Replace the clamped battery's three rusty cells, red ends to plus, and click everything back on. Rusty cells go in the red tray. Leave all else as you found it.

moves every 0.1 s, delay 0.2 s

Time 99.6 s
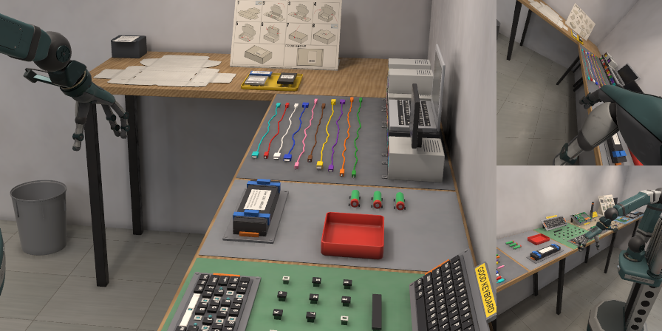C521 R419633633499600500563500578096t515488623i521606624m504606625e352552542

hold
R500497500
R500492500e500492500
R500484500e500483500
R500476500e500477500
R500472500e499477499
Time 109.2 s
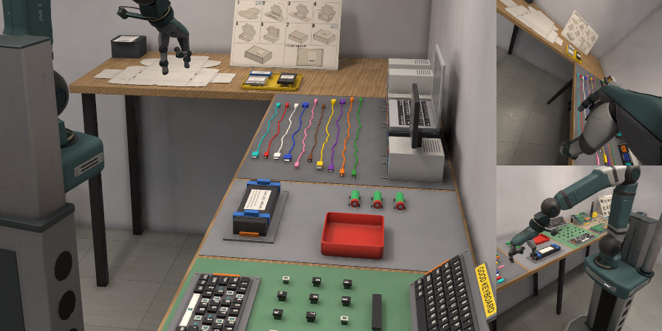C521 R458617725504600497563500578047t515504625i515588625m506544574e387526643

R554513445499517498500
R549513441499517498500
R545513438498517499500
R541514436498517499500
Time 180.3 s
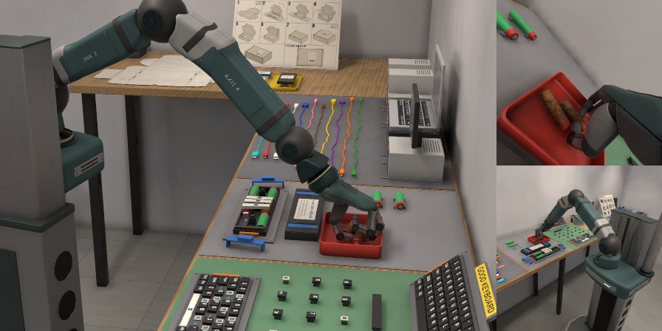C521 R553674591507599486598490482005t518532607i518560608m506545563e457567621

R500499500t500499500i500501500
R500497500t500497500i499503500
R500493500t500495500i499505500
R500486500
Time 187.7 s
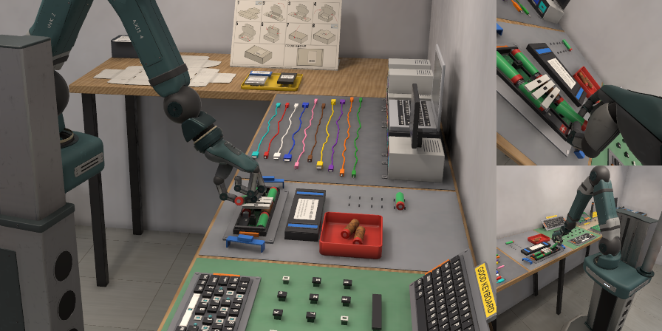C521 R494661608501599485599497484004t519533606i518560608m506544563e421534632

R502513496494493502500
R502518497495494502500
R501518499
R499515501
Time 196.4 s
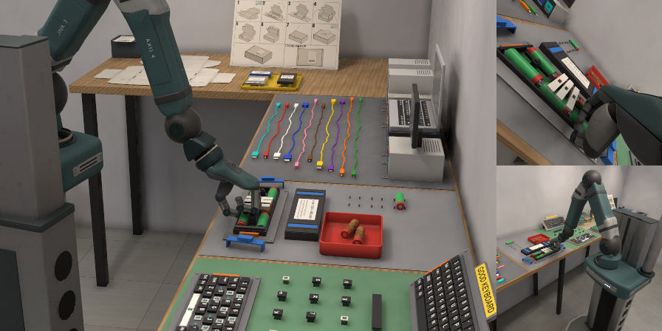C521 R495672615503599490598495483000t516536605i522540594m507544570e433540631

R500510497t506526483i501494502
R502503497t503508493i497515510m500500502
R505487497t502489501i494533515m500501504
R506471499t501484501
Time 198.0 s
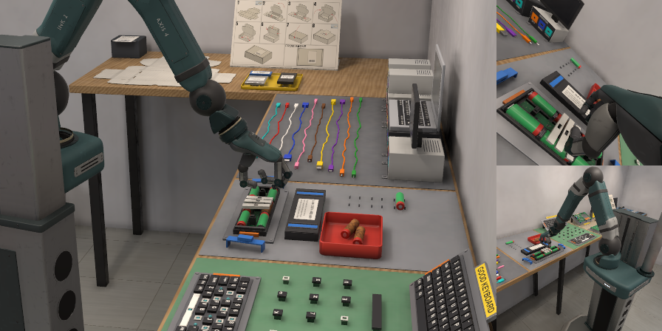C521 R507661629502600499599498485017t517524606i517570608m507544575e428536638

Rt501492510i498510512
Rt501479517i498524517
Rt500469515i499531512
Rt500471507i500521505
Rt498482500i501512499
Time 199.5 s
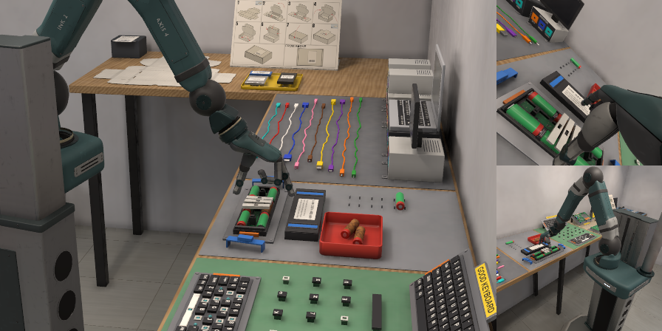C521 R507661629502600500599498485072t515488623i515606624m507544575e428536638

R490500490494494501500
R491500490495495501500
R493500492496497501500
R496500496498498501500
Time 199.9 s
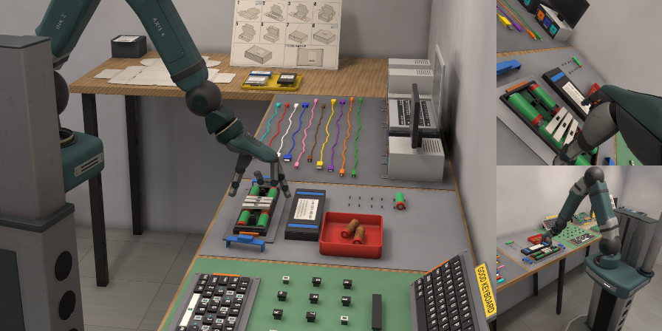C521 R504661626501600493600498490072t515488623i515606624m507544575e426536637

hold
hold
hold
hold
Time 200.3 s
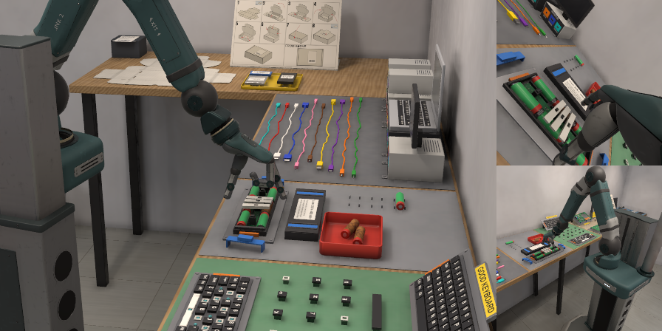C521 R502661624500599490600499494072t515488623i515606624m507544575e425535637

R500506500t500505502i500494502
R500511500t500512502i500488502
R500514500t500511501
R500513500t500512500i500488500
R500508500i500497500
Ri500497500
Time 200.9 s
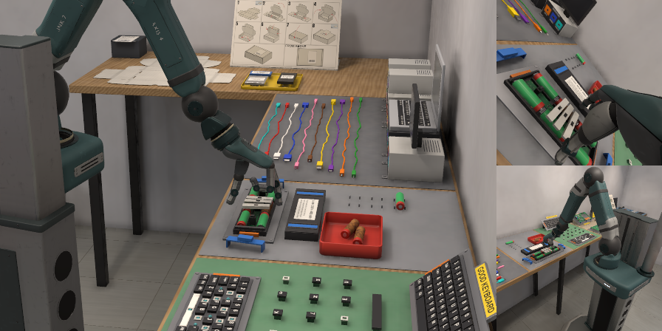C521 R502665624500599490600499494057t515497625i515594626m507544575e429537636

R500500500t500502498i500497500
Rt500497500i500494500m500500499
Rt500502500i500498500m499500500
Rt500506500i500498500m500500499
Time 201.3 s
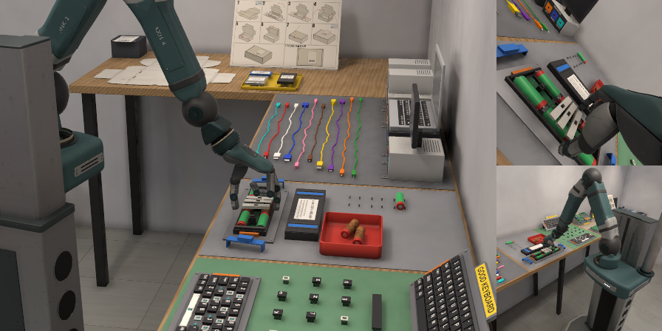C521 R502667624500599490600499494047t515504624i516589626m507544575e430538636

Rt500504500i500496500m499500500
Rt500504500i500497500
Rt500504500i500496500
Ri500496500
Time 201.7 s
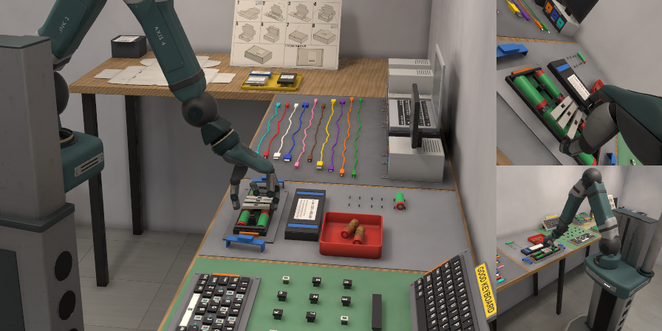C521 R502667624500599490600499494041t515508625i516585626m506544574e430538636

Rm501500500
Rt500503500i500496500
Rt500503500
Rt500510499i500491499m500500497
Rt501516498i501485498
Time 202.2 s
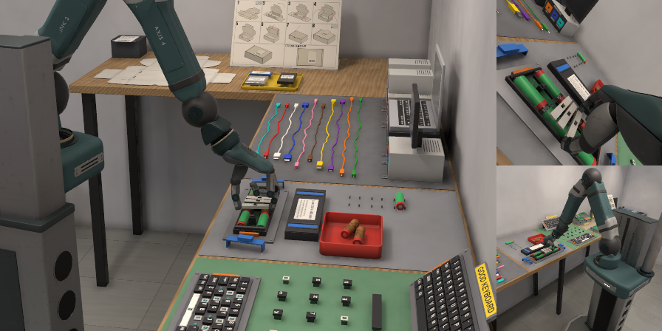C521 R502667624500599490600499494037t515511625i515581626m506544574e430538636

R500497500m500500497
R500492500t501517498i502483498m500500497
R500488496m500500497
R499489489499502500500i501483497m500500497
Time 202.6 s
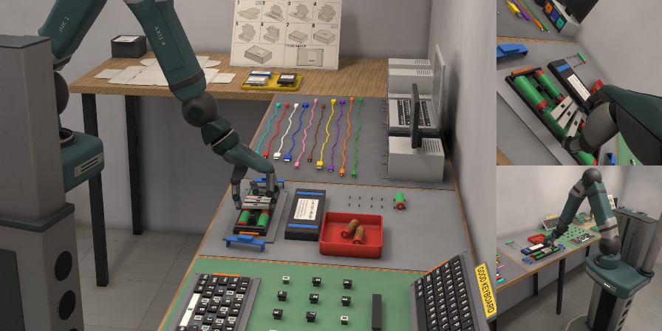C521 R502666624500599490600499494034t515513624i515580626m506544571e430538636

R497493480499504500500m500500497
R496497472500506500500
R496501473500506500500m500500497
R497504481500504500500
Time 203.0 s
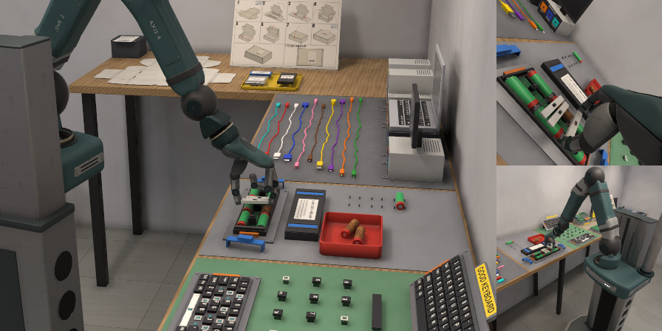C521 R501662618500599489600499490034t515512624i515580625m506544567e426536634

R498505489500502500500m500500497
hold
hold
Rm500501499
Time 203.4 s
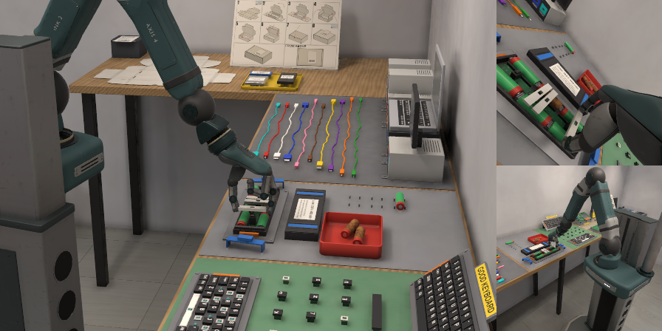C521 R500663612499599489599499485034t515512624i515580625m506544565e427536632

R500500500500500500500
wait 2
R500503500
R501506500500499501500
R501507500
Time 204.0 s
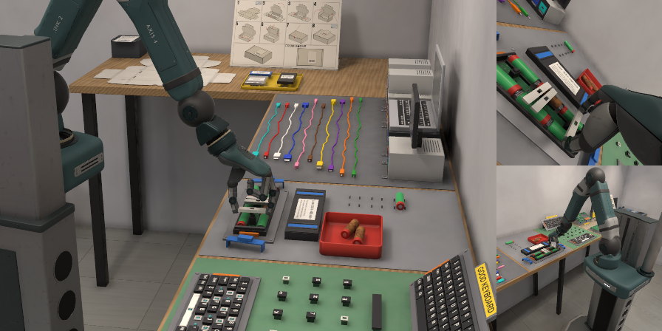C521 R500664612499599489599499484035t515512624i515580625m506545563e427537632

R501506500
R500504500
hold
hold
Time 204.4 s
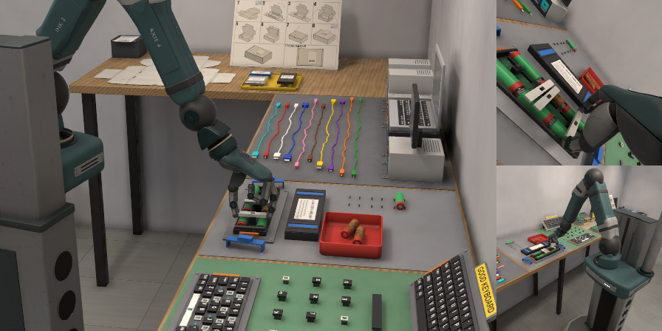C521 R501666611498599489599500485035t515512624i515580625m506545563e429538631

R500500500t500513499i501488499
R500499500t500504500i500496500
Rt500499500i500501500
R500498500t500497500i500503500
R500495500t500495500i500505500
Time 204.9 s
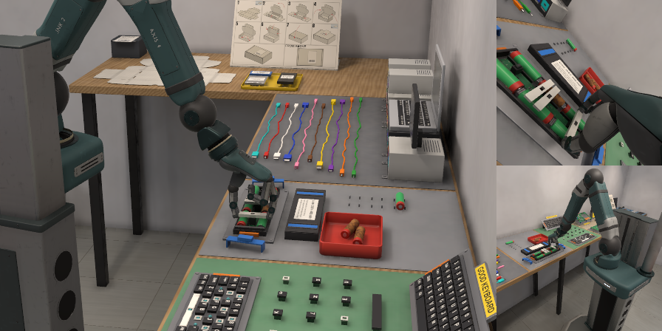C521 R501666612498599489599500485036t515512625i515580625m506545563e429538631

R500491500t500493500i500507500m500499505
R504488500t500496500i500505500m500498507
R510488498m500498508
R519493497500500499500m500500506
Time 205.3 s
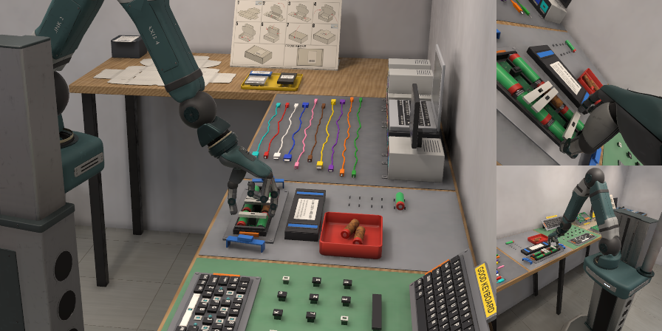C521 R501663612498599489599500485045t515505625i515587625m506543567e427537632

R525499496501501499500m500501505
R520506497
R512511498
R504514500
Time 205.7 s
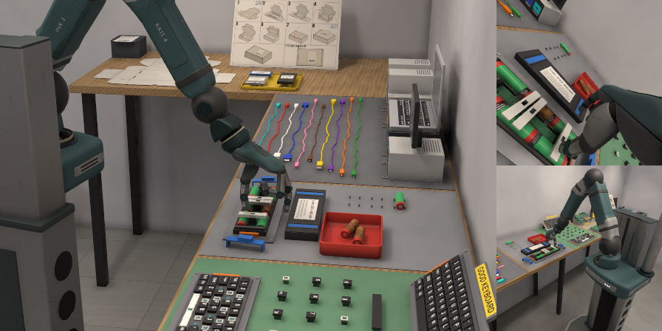C521 R509662610499599490599499484045t515505625i515588625m506543573e431539631

R501515500
R499519500t500504500
R498522501
R497522502t500507501
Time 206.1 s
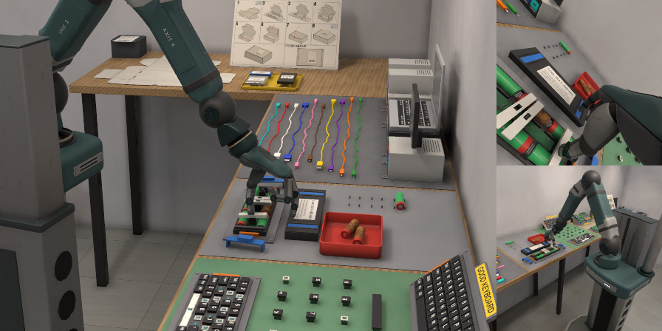C521 R511664610498599490599500484049t515502624i515588625m506544574e433540631

Rt500507501
R498521501t500507501
Rt499508501
Rt499509501
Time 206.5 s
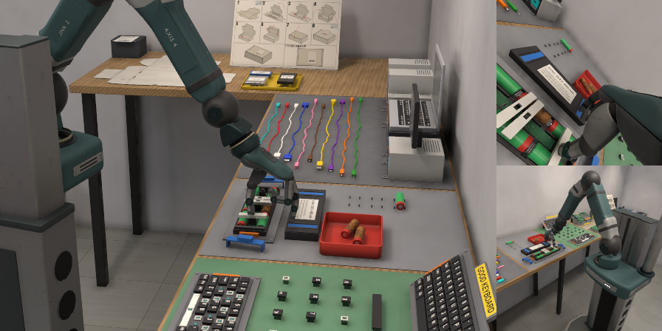C521 R511664609495599491599504484049t516502624i515588625m506544574e434541630

hold
Rt498510501
Rt497511501
R498520503
R498514503t497512501
R498507503t497512501
R499497503t497512501
R500489506499500495500
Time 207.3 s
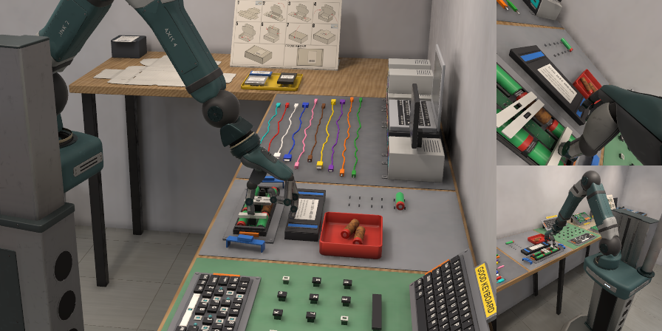C521 R510664610494599491599504484047t516504624i515588625m506544574e433541630

R498488515502501495500t499505500
R494493526505502496500t501494500
R491498537508504496500t502492500
R490500543510505497500t502492500
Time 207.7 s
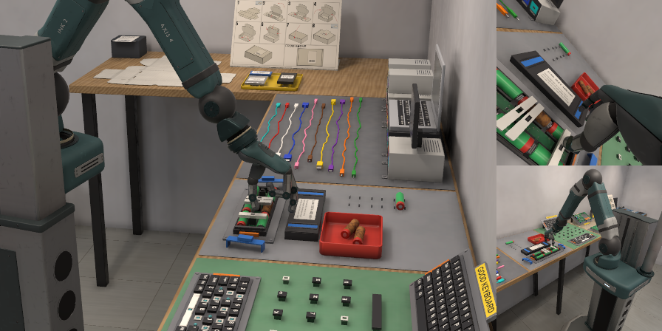C521 R510661612498600492599500483036t513515625i515588625m506544574e430538632

R489500542510504498500
R491501535508503498500
R495504523505502499500
R498506513503501500500
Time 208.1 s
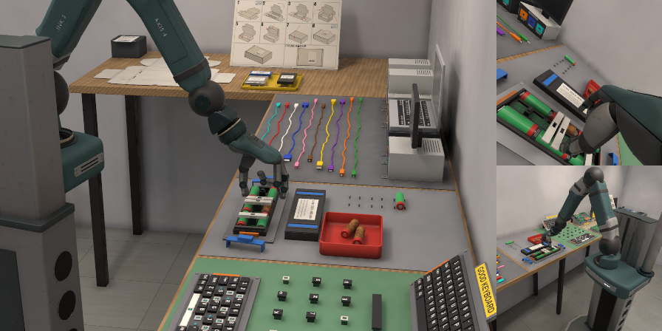C521 R506661628502600504597499477044t515507625i515588625m506544574e427536637

R499505505
hold
hold
R500501500499498500500
